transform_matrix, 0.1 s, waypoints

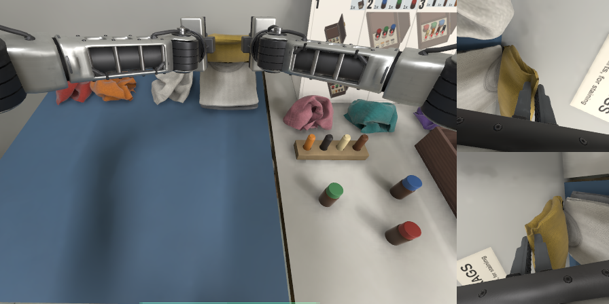R 706 -66 224, 92 11 -37, -37 0 -93, 7. L 706 68 224, 93 -10 -36, 37 0 93, 8. Base. Head 0 55. Camera 112 0 542, 57 0 -82, 0 -100 0
right matrix: 0.098 -0.367 0.925 0.706 -0.994 0.002 0.107 -0.066 -0.041 -0.930 -0.365 0.224; gripper: 0.007
left matrix: 0.096 0.367 0.925 0.706 0.995 0.002 -0.104 0.068 -0.040 0.930 -0.365 0.224; gripper: 0.008
base: 0.000 0.000 0.000
head: 0.000 0.960

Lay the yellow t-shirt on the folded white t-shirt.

right matrix: 0.098 -0.372 0.923 0.676 -0.994 0.002 0.106 -0.067 -0.042 -0.928 -0.370 0.203; gripper: 0.005
left matrix: 0.096 0.372 0.923 0.676 0.995 0.002 -0.104 0.067 -0.040 0.928 -0.370 0.202; gripper: 0.005
base: 0.001 0.000 0.000
head: 0.000 0.967
